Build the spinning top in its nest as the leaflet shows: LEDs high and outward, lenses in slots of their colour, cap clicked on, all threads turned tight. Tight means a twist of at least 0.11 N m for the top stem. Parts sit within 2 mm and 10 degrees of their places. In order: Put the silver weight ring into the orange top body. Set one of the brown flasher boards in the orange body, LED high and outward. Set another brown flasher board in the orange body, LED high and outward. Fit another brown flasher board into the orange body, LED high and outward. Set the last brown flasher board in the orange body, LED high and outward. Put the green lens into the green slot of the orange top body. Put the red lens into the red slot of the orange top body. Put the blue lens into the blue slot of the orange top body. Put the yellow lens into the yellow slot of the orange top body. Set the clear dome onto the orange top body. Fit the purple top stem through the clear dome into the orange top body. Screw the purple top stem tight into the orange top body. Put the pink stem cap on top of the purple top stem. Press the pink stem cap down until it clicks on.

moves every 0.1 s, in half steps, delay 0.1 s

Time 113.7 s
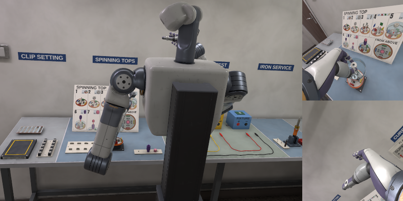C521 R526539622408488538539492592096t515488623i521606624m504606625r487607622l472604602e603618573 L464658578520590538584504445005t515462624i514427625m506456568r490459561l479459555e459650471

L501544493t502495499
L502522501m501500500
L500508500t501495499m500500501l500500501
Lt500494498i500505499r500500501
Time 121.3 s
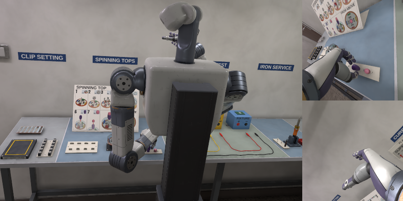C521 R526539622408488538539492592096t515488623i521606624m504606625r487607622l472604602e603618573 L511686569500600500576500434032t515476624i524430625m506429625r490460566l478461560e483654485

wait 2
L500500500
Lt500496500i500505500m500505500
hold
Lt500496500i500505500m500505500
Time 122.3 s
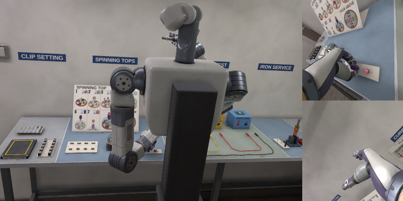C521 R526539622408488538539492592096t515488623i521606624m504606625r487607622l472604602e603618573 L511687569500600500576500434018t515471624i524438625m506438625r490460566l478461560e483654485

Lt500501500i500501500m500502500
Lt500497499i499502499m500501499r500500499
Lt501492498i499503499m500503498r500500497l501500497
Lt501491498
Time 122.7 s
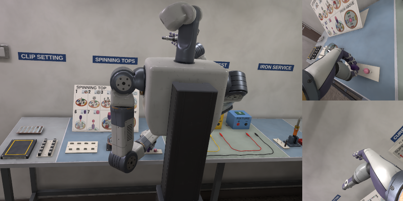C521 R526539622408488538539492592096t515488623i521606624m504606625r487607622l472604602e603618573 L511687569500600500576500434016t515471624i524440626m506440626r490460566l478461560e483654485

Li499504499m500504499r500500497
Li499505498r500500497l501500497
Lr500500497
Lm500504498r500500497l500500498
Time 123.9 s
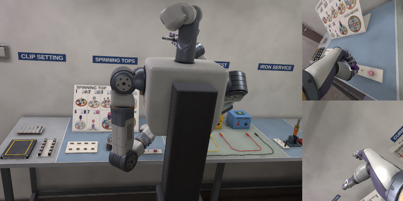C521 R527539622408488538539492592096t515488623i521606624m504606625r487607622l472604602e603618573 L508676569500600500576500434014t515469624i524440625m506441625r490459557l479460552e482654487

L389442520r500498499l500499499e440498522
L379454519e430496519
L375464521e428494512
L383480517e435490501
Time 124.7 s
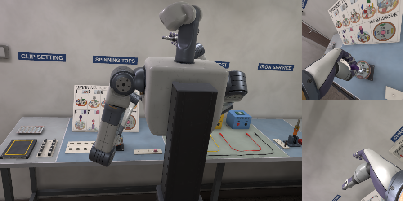C521 R526539622408489538539492592096t515488623i521606624m504606625r487607622l472604602e603618573 L466661576501600500575500434014t515469624i524440625m506440625r490457556l478458550e460652490

hold
hold
hold
hold
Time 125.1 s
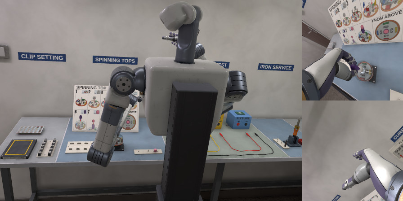C521 R526539622408488538539492592096t515488623i521606624m504606625r487607622l472604602e603618573 L463663576500600500575500434014t515469624i524440625m506440625r490457556l478458550e458652489

L498506499
L498510499
L500510500
L500506500
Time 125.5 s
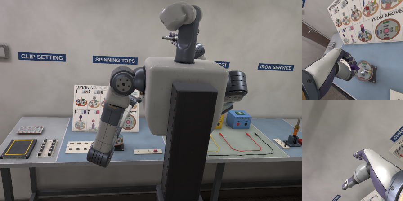C521 R526539622408488538539492592096t515488623i521606624m504606625r487607622l472604602e603618573 L463664576500600500576500434014t515469624i524440625m506440625r490457556l478458550e458652488

L500504500
L500502500
hold
hold
L500506500
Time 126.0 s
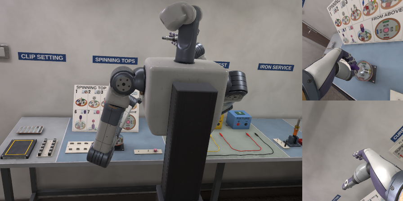C521 R526539622408488538539492592096t515488623i521606624m504606625r487607622l472604602e603618573 L463665576500600500576500434014t515469624i524440625m506440625r490457556l478458550e459652488

L500510500500502500500
L500508500500514500500
L500502500500532500500
L500502500500554500500
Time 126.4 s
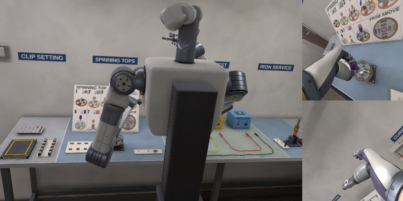C521 R526539622408488538539492592096t515488623i521606624m504606625r487607622l472604602e603618573 L463666576500600500571500430014t515469624i524440625m506441625r490457556l478458550e458652487

L500502500500570500500e413466466
L498502499500578500500
L500500500500578500500
L500500500501580498500
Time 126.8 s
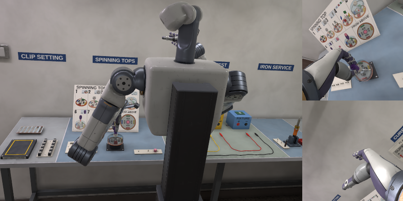C521 R526539622408488538539492592096t515488623i521606624m504606625r487607622l472604602e603618573 L463666576499600500529500404014t515469624i524440625m506441625r490457556l478458550e442645481

L500502500500580497500
L500502500498580499500
L500500500500580500500
L500502500501580498500
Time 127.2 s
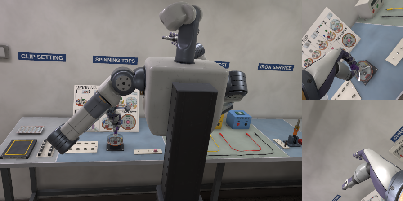C521 R526539622408488538539492592096t515488623i521606624m504606625r487607622l472604602e603618573 L463666576499600500473499404014t515469624i524440625m506441625r490457556l478458550e422632480

L498502499501580498500
L498500499498580499500e463456542
L500500500498580499500
L500502500498582499500
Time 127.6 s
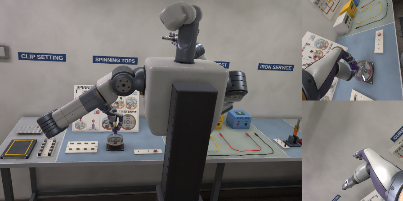C521 R526539622408488538539492592096t515488623i521606624m504606625r487607622l472604602e603618573 L463666576499600500425499434014t515469624i524440625m506441625r490457556l478458550e410619487

L500502500500580500500i500504499
L500500500501580498500t500493498i500503499m500502499l500500501
L500500500501580498500t500494499i500503500r500500501
L500500500500582500500t499495499l501501502
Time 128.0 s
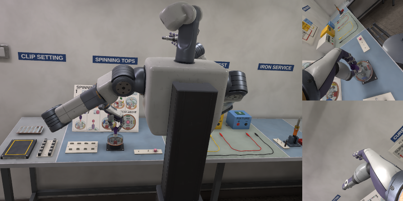C521 R526539622408488538539492592096t515488623i521606624m504606625r487607622l472604602e603618573 L463666576500600500401500484014t516469624i524440625m506440625r490457556l478458551e410618498

L500502500499580502500r500501502
L500502500499580502500i499503499
L500500500500580500500
L500500500500580500500t500494499
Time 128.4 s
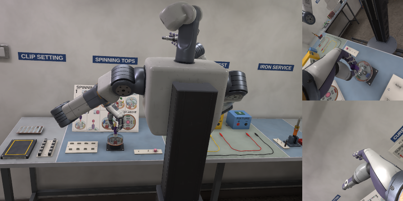C521 R526539622408488538539492592096t515488623i521606624m504606625r487607622l472604602e603618573 L463666576500600500409500541014t515469624i524440626m506440625r490458558l479459552e414620512

L500500500500580500500m500502500e512472569
L502500501500580500500e499448571
L499500502499578502500t500494498e496436571
L500502500499578502500t500493498m499503499e502436568
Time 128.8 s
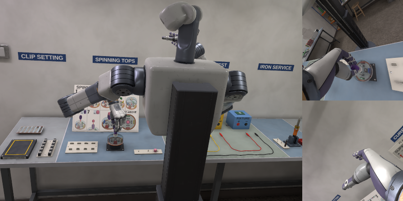C521 R526539622408488538539492592096t515488623i521606624m504606625r487607622l472604602e603618573 L463666576500600501446500584014t516469624i524440626m506440625r490458558l479459553e417614526

L501500498500576500500i499504499r500499499e505438561
L500500497498562499500t499494498e507450546
L500500497498544499500e508468531
L500500500500524500500t499493498l500499499
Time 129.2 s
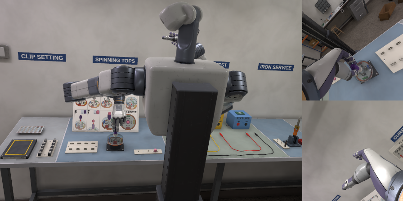C521 R526539622408488538539492592096t515488623i521606624m504606625r487607622l472604602e603618573 L463666576500600500491500600013t516469624i524440626m505441625r490457558l479459552e417602538

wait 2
L500500500500500500500r500500499
Lt499494499m500502499
Lt500498500i500501500m500501500
Lt500501500i500499500m500499500r500500501
Lt500503500i500497500m500497500
Lt500505500i500495500m500495500
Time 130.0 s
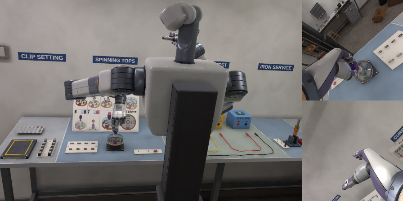C521 R526539622408488538539492592096t515488623i521606624m504606625r487607622l472604602e603618573 L463666576500600500498500600016t516470624i524439626m505440625r490457557l478458552e418601540

Lt499506500i500492500m500491500r500502503l501502502
Lt499503500i500494500m501494500r500502504l500501503
Li500497499r500501502l500502506
L500500500500496500500r500500502
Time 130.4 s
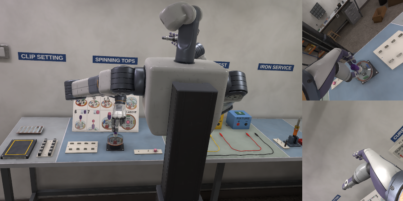C521 R526539622408488538539492592096t515488623i521606624m504606625r487607622l472604602e603618573 L463666576500600500498500600029t515475624i524431626m506432625r490459561l478460554e418601540

L500500500503480500500i500501500r500500502l501501504
L499500502507458501500
L499500502510430504500r500500502e469494462
L498502499512408505500r500500502l500500501
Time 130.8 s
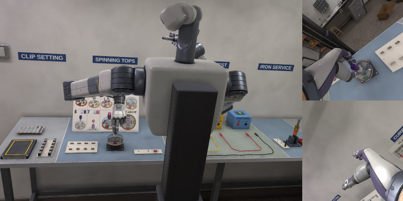C521 R527539622408488538539492592096t515488623i521606624m504606625r487607622l472604602e603618573 L463666576500600502484498599028t515475624i524432626m506432625r490459563l479461559e416601538

L501502496513396506500
L503502497513394509500r500500502
L503500500511392512500e460484436
L504500501509392514500
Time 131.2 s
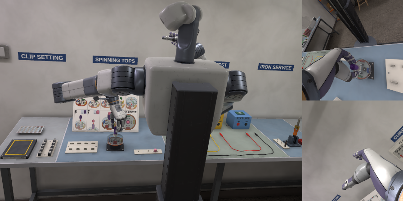C521 R526539622408488538539492592096t515488623i521606624m504606625r487607622l472604602e603618573 L463666576490599508425487565028t515475624i524432626m506432625r490459565l479461560e408600526

L504500501505394515500
L504500501502394515500
L503500503500394516500
L502500504497394513500
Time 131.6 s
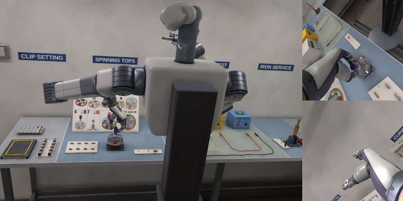C521 R526539622408488538539492592096t515488623i521606624m504606625r487607622l472604602e603618573 L463666576475597496404474485028t515475624i524432626m506432625r490459566l479461560e402596515

L503502505494392513500
L500502506492392512500
L499500504493392508500e503506503
L496500505496392502500
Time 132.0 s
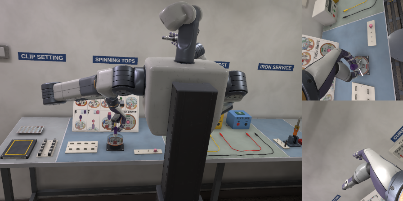C521 R526539622408488538539492592096t515488623i521606624m504606625r487607622l472604602e603618573 L463666576476594475435466432028t515475624i524432626m506432625r490459566l479461560e403598514

L495500503500394500500
L496500499500392500500
L496500499500392500500
L497500500500392500500
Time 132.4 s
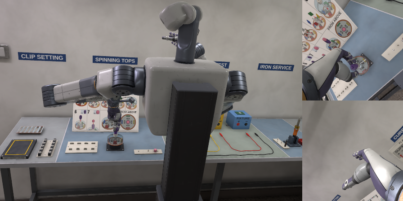C521 R526539622408488538539492592096t515488623i521606624m504606625r487607622l472604602e603618573 L463666576500593464501464407028t515475624i524432626m506432625r490459566l479461560e403600513

L496500499500392500500
L497500497500392500500e517526515
L495500496500392500500
L497500497500394500500
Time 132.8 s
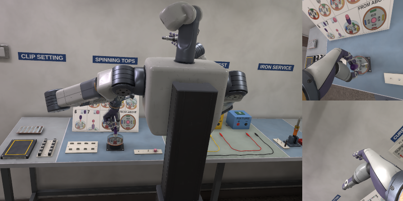C521 R526539622408488538539492592096t515488623i521606624m504606625r487607622l472604602e603618573 L463666576525593475565464433028t515475624i524432626m506432625r490459566l479461560e406606514

L498502496500392500500
L500502494499398502500
L500500494499416502500e522528511
L500500497500440500500
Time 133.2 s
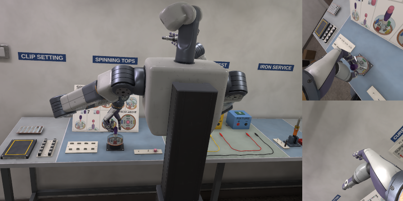C521 R526539622408488538539492592096t515488623i521606624m504606625r487607622l472604602e603618573 L463666576536593499593464496028t515475624i524432626m506432625r490459566l479461560e412613517

L498500499500468500500
L500500500500488500500
hold
hold
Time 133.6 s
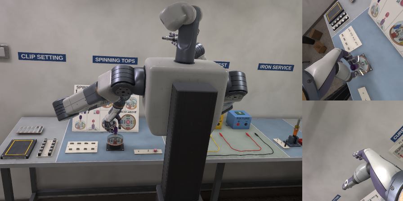C521 R526539622408488538539492592096t515488623i521606624m504606625r487607622l472604602e603618573 L463666576534593509591465523028t515475624i524432626m506432625r490459566l479461560e414616518

Lt500495500i500506500m500505500
hold
Lt500495500i500507500m500505500
Lt500496500i499502500m500506500
